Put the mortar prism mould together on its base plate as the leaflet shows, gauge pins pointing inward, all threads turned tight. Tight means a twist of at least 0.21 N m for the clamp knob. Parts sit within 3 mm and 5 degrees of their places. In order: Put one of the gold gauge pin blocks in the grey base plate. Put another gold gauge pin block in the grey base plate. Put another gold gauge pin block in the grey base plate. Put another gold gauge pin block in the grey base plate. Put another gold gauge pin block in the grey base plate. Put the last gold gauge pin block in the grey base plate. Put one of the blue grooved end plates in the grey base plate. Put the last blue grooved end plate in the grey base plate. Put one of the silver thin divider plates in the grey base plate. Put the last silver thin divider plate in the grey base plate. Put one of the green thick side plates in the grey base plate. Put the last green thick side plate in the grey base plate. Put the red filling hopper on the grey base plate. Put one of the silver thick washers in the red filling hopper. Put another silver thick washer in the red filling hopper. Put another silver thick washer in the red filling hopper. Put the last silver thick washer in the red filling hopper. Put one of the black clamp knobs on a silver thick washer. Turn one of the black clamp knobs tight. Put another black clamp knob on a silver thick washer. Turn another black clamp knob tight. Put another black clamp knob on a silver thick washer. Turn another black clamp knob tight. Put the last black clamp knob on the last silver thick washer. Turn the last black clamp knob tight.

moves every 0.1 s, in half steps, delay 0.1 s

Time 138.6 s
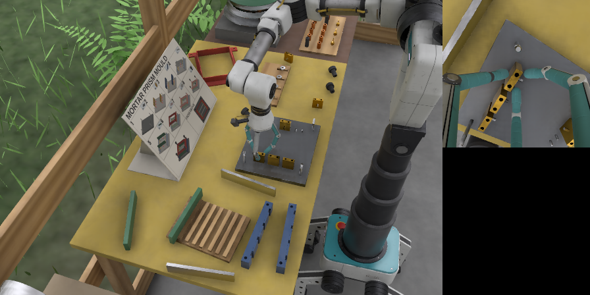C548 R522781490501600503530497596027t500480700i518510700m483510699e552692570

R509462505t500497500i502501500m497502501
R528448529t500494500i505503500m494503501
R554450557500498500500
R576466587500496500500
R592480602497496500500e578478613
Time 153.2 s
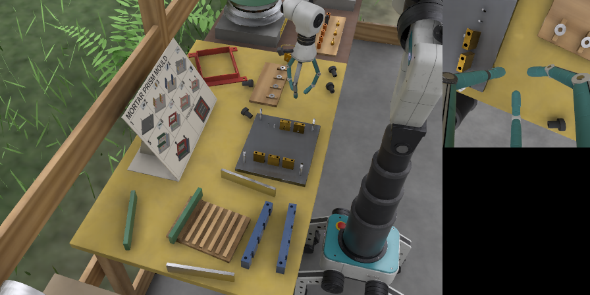C548 R559768555496600492543509590039t500474700i523513699m477513700e620679622

R504498662505516497500
R504498662505516497500
R504498662505516497500
R504498662505516497500
R504496662505516497500
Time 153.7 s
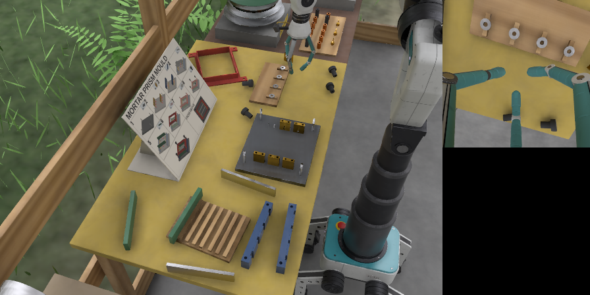C548 R560768589498600495553505585039t500474700i523513699m477513700e641678624

R504496662505516497500
R505496654507516498500
R504498643507514498500
R504498615507512498500
R504496583504508498500
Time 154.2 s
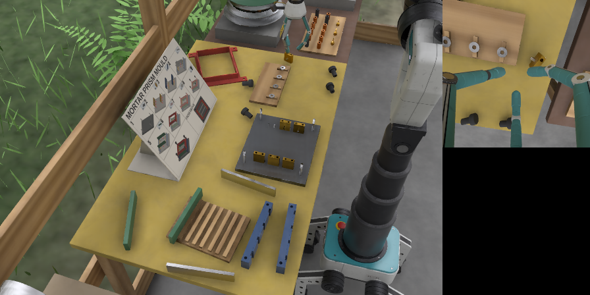C548 R560768622500600498562502578039t500474700i523513699m477513700e648677623

R502496548
hold
hold
hold
hold
R501512496502502501500
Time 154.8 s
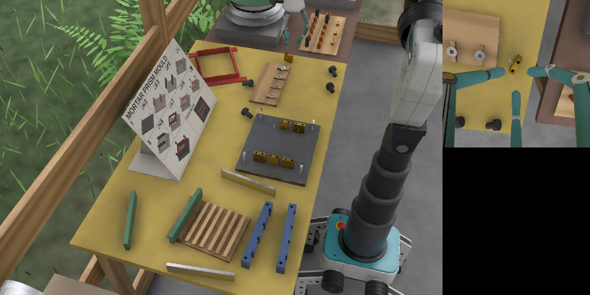C548 R560768631500600500564500577039t500474700i523513699m477513700e648677623

R500530497502504501500e493500502
R501548498500506500500e487502503
R500556500500508500500
R501556498
R503552497
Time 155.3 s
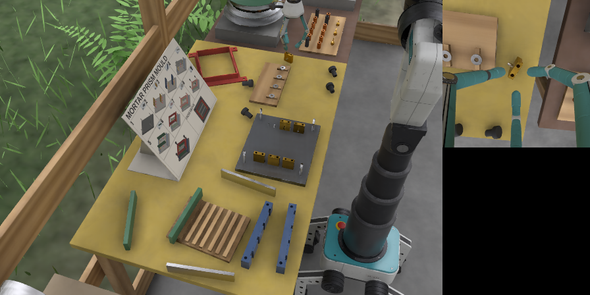C548 R560775631500600500566500575039t500474700i523513699m477513700e646678624

R503546497
R503538497
R503524497
hold
R503502497
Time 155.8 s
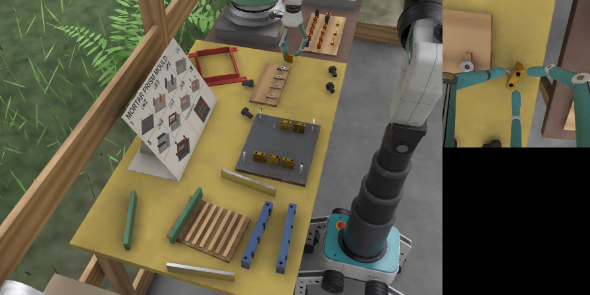C548 R560785631500600500567500574039t500474700i523513699m477513700e643679624

hold
hold
hold
Rt500506500i495497500m505497500
Rt500512500i491495500m510494500
Rt500513500i490494500m511494500
